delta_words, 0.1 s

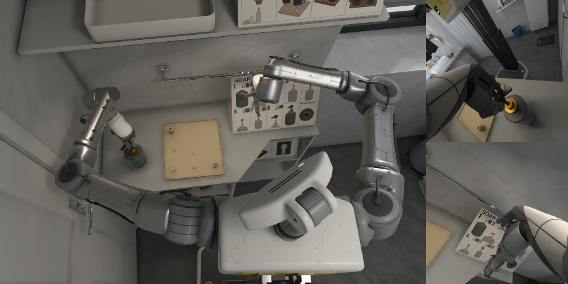R 162 1027 663, 0 100 0, 0 0 100, 104, tips 9 -10 133, 25 112 135, 7 113 135, -11 113 131. L -366 1179 535, 0 100 -1, -77 0 64, 19, tips 15 -31 134, 26 -67 136, 7 -67 135, -11 -47 60. Camera 1388, 0 91 41, 100 0 0

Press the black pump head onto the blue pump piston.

R tipaway 0 L right 1 down 4 tipnear 2 cw 1 close 15t501474491i497515495m499512494r500500500
